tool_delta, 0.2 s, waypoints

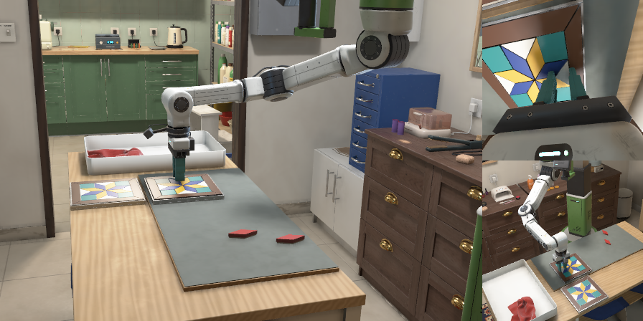R -175 524 1605, 0 100 0, -29 0 96, 27. Base. Camera 565, 1 28 96, 100 -2 0

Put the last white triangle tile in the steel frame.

R500500500500500500515 B500500500
